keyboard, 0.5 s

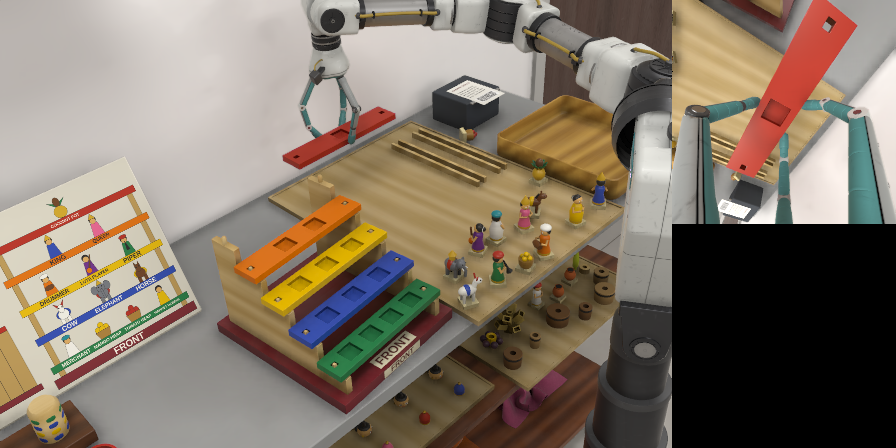R -74 812 1502, 0 100 0, -67 0 75, 66, tips 0 -46 199, 31 18 199, -31 18 199. Base. Camera 1028, -5 57 82, 100 9 0

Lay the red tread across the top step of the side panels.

> a53 r42 s121 q2 x15
